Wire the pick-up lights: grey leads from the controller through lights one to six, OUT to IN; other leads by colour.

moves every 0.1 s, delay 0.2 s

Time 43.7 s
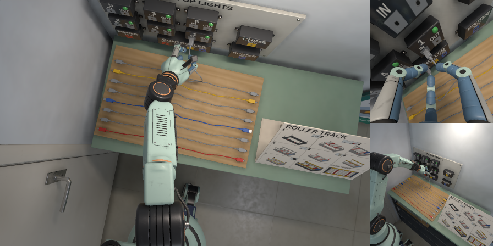C585 R503730327531564570526565429022t500482646i517509646m482509647e489646209

R480505489498483492500t500499500
R479505490498483492500t500499500
R480506491498483492500
R480507491499482492500
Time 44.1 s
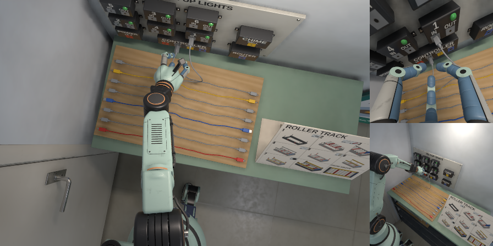C585 R494732323520564575550559436024t500480646i518510646m482510646e488643205

R481507492499482492500
R482506493500483492500
R483506495500483492500
R483506496500483492500
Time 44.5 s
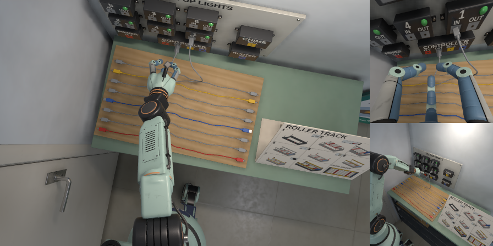C585 R486734320509563577569552449025t500479646i518510646m482510646e488642202

R485506498501484492500
R485506499501483492500
R485506500501483492500
R485506501502483492500
